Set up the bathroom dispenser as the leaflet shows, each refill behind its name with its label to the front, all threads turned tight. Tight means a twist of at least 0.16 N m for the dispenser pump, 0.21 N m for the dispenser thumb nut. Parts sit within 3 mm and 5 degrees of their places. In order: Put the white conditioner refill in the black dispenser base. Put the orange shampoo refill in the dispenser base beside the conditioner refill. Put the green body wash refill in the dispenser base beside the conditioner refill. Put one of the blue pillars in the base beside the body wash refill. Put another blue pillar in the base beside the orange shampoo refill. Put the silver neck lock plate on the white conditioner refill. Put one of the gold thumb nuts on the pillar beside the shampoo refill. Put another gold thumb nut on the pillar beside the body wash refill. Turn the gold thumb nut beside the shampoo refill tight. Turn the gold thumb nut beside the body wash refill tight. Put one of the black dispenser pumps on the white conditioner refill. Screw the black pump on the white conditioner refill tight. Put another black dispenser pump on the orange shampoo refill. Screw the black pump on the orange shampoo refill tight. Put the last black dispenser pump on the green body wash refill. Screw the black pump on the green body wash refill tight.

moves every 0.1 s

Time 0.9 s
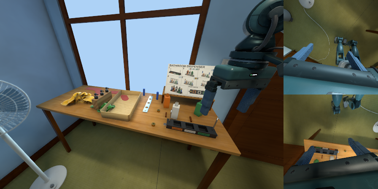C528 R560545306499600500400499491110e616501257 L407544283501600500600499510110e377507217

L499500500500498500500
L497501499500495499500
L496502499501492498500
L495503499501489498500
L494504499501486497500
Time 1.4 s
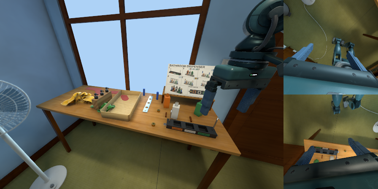C528 R560545306499600500400499491110e616501257 L406545283503600501597497523110e376509216

L492504499501484496500
L491505499501481496500e496510491
L491507498501479495500e497511491
L492508499500477494500e495514491
L491510500500474493500
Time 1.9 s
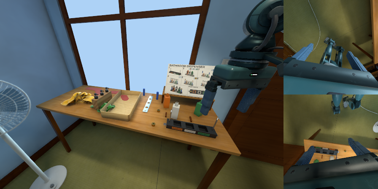C528 R560545306499600500400499491110e616501257 L401548282512599504581488558110e373516212

L491511500499472492500
L493512501498472492500e493520495
L495513502497471491500e493521498
L496515504495470490500e493522499
L498516505494469490500e493524501
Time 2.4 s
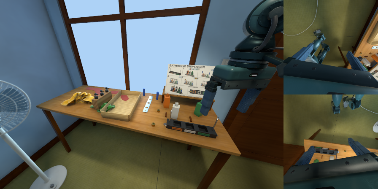C528 R560545306499600500400499491110e616501257 L398556284525597508536483592110e370527210

L501516507493469490500e493524504
L503517508492469490500e494523506
L506517510491469490500e494523509
L508516512489470490500e494522512
L511515513488470491500e495518515
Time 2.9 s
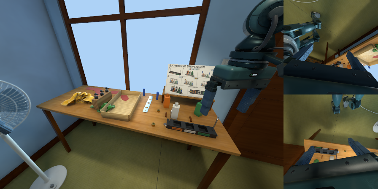C528 R560545306499600500400499491110e616501257 L402564289537593509479499598110e366539214

L513515514487471492500e495516517
L515513515486472493500e496514520
L516512515485472494500e497512522
L517511515485472496500e498511522
Re500500500 L518510515485473497500e499505523
